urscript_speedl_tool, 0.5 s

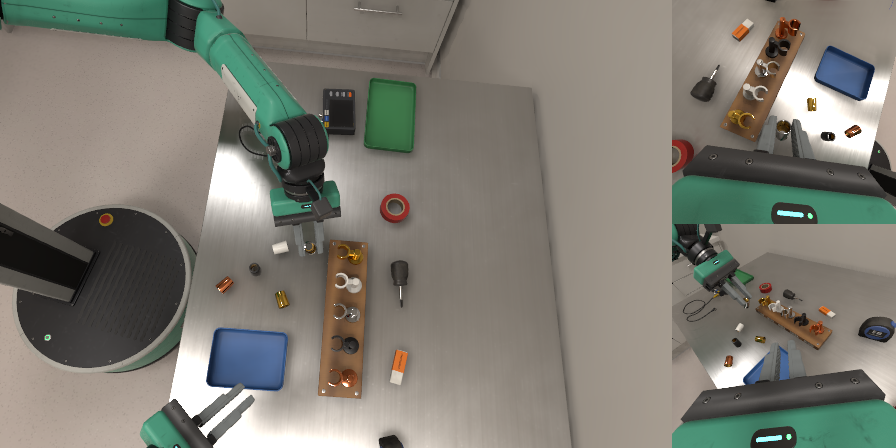R -99 642 -45, 62 52 59, 69 -1 -72, 12. L -3 709 203, 10 83 -55, -98 0 -19, 22. Camera 820, 6 94 33, 100 -6 0

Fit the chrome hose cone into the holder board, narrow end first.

speedl(in_tool([0.000, 0.000, 0.000, 0.00, 0.00, 0.00]), a=5) # right
rq_move(227) # right
speedl(in_tool([0.073, 0.031, 0.054, 0.28, 0.54, -0.29]), a=5) # left
rq_move(255) # left
